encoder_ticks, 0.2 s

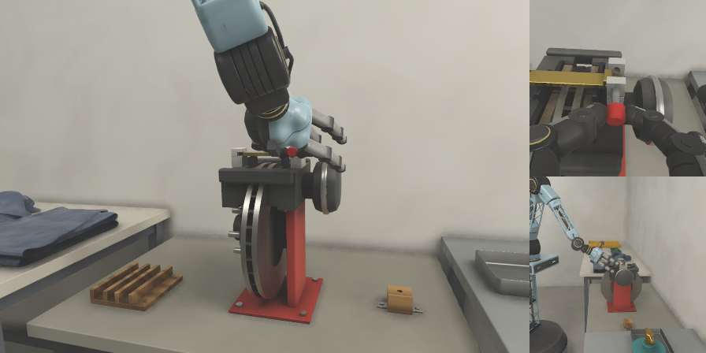R joints 31 23 19 127 -53 -34 112, 769 -34 354, 81 33 -48, 37 -93 0, 14, tips 0 -22 175, 30 94 176, 0 15 178, -30 95 176. Torso joints 475. Base. Camera 168 -444 414, 77 62 -15, 63 -78 -2
2396,2310,2261,3495,1450,1666,3324,14,0,-22,175,30,94,176,0,15,178,-30,95,176,475,0,0,2048

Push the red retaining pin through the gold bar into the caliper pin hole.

2391,2315,2263,3485,1455,1671,3323,0,0,3,164,30,94,176,0,-27,153,-30,95,175,475,0,0,2048
